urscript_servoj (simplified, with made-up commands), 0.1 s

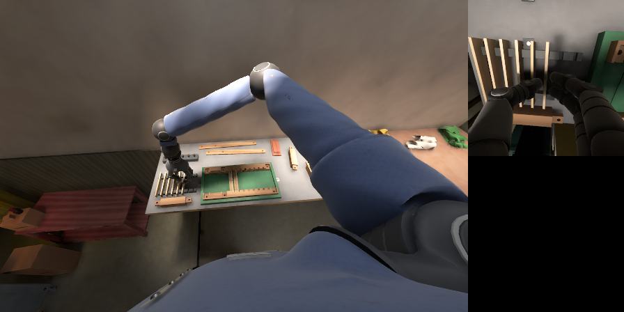R joints 86 7 -111 97 -66 -7 -81, 656 140 62, 1 5 -100, -18 -98 -5, 13, tips 0 -18 176, 15 17 178, -15 17 178. Torso joints 927. Base. Head -15 50. Camera 132 -23 837, 61 -16 -77, -26 -97 0
servoj([1.4993, 0.1296, -1.9407, 1.6869, -1.1522, -0.1289, -1.4193])
rq_move(234)
set_thumb([0.000, -0.018, 0.176])
set_index([0.015, 0.017, 0.178])
set_middle([-0.015, 0.017, 0.178])
set_torso([0.927])
set_base([0.000, 0.000, 0.0000])
set_head([-0.2637, 0.8811])

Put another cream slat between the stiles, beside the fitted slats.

servoj([1.4876, 0.1267, -1.9476, 1.6758, -1.1434, -0.1380, -1.4270])
set_base([0.000, 0.000, -0.0003])
